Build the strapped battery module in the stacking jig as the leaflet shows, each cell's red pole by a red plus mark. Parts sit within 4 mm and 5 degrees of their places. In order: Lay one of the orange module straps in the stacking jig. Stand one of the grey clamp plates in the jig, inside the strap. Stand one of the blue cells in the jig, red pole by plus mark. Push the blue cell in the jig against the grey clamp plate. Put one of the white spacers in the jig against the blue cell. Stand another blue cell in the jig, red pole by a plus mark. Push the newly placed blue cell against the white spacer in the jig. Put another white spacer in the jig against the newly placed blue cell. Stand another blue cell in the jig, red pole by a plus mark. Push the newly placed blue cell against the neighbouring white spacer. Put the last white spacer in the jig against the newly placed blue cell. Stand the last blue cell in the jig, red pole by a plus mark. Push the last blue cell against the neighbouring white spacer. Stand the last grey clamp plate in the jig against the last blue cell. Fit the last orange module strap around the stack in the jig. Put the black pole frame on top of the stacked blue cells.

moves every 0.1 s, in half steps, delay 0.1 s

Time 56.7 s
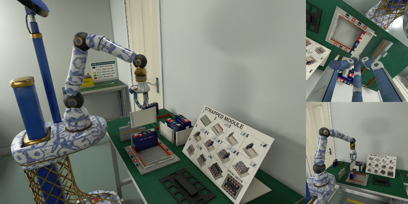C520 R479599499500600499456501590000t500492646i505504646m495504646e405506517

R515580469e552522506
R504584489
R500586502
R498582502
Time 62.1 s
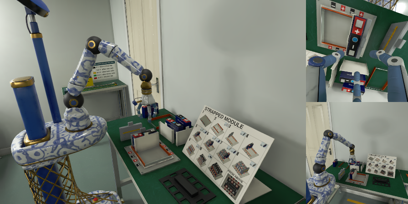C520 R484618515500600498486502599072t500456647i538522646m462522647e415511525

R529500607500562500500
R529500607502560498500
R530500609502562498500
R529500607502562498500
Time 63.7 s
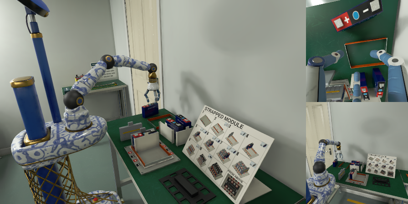C520 R490624606500600500596500470074t500455647i539522646m461522647e418541574

R475520593500572498500
R478518578500560498500
R483520559502546500500
R490524538502530500500
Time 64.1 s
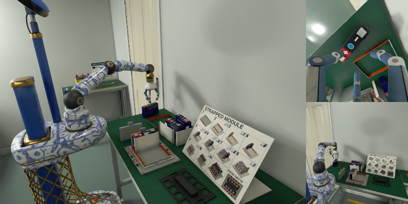C520 R485629625500600500569500428074t500455647i539522646m461522647e417554582

R493526521502518500500
R497516509
R500506502
hold
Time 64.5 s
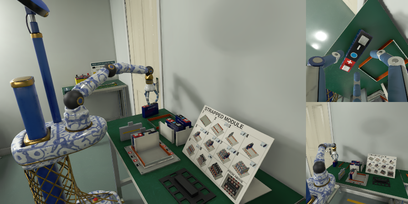C520 R484633628500600500563500422074t500455647i539522646m461522647e417557583

hold
R497510496
R497522494e491508508
R497536494
R499544496
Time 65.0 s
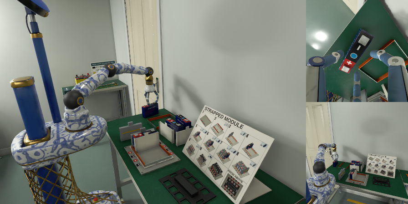C520 R484635628500600501563500422074t500455647i539522646m461522647e417558584

R500540498
R500530500
R500514500
hold
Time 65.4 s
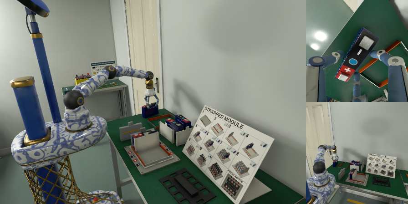C520 R484643628500600500563500422074t500455647i539522646m461522647e417561585

R500498498500498500500
Rt500503500i498499500m503499500
Rt500509500i493496500m507496500
Rt500512500i490494500m510494500
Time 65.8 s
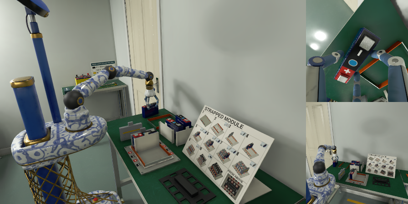C520 R484643627500600500564500423073t500456647i539522646m462522647e417561585

R500500500t500512500i490494500m511494500
Rt500500499i490494500m511494500
Rt500498499i490494500m510494500
Rt500510498i494496498m506495498
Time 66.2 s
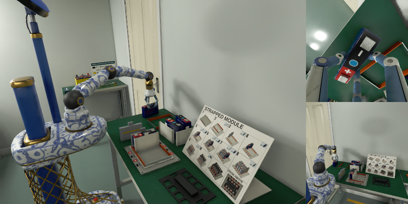C520 R483643628500600500564500423052t500464647i529517647m473517647e417561585

Rt500524493i484490492m516489491
Rt500535486i474483483m526483482
Rt500535484i473479481m528479480
Ri480478484m521478483
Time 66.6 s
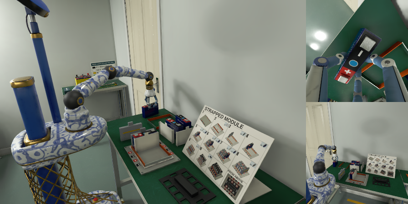C520 R484644627500600500564500423036t500466646i516516643m485516643e417561585

Rt500532486i486478488m514477487
Ri488477488m512477487
Rm512476488
Rt500533485i489477489m511476488
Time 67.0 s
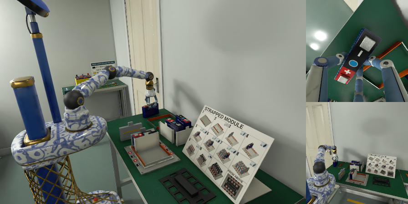C520 R484644627500600500564500423033t500466646i513515642m488515642e417561585

R500496500
R500480498i491476490m510475489
R499462494500496500500
R496440478500486500500i492476490m508475489
R493422457500474500500
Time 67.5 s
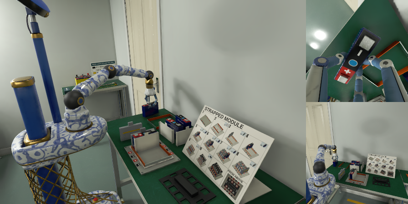C520 R484638626500600500567500426034t500465647i514514643m487514643e415557584

R489430433500458500500t500534484i493476490m507475489
R484448413500444500500
R481460398500436500500t500535484i494476490m505475489
R480458392498432502500i495476490m504475490e474420454
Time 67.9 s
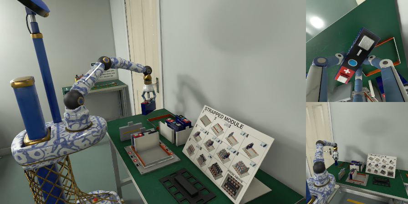C520 R481628609501600500589499455034t500464647i514513643m487513643e409539578

R480458390498430502500t500535485i480483484m520483483
R480458390498430502500
R482458389498430500500
R482458389498430500500i485482487m514481487
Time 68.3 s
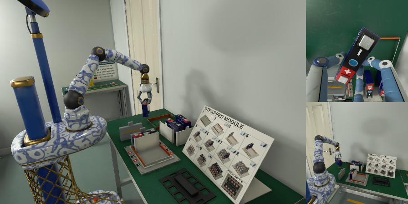C520 R478622589501600500600499497030t500465647i510515641m493515640e406527569

R482458391498430502500
R482458389498430502500
R482458389498430502500
R482460391496430503500
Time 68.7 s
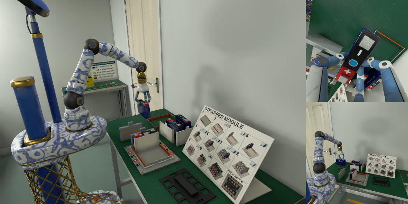C520 R474614566502600500589498546029t500465647i509515641m494515640e403514552

R482458391496430503500
R484458389498430502500
R490460388498430502500
R496464387496432503500
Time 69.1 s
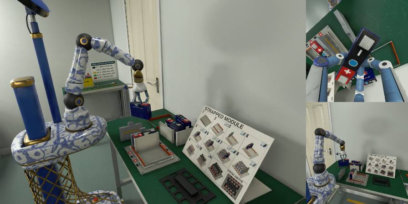C520 R470607544502600500555499584029t500465647i509515641m494515640e399507536

R506468388496434503500
R514472386498434500500
R522476385498436500500
R528482388496438501500
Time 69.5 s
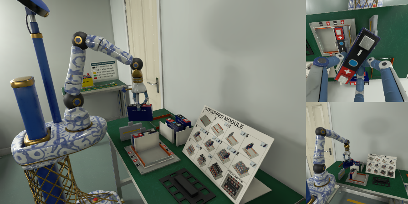C520 R472602520502600500510500600029t500465647i509515641m494515640e397504526

R535492391496442501500e550514498
R540506396496446501500e562522498
R539534413496454501500e570528493
R533560430498464500500
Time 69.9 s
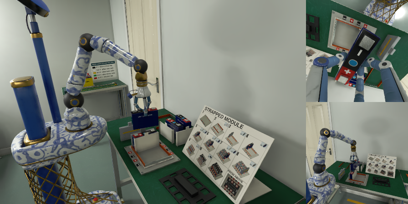C520 R480603498501600499470502595029t500465647i508515640m494515640e406507524

R522576458498478500500
R509582480498490498500
R502584498498496498500
R500578502
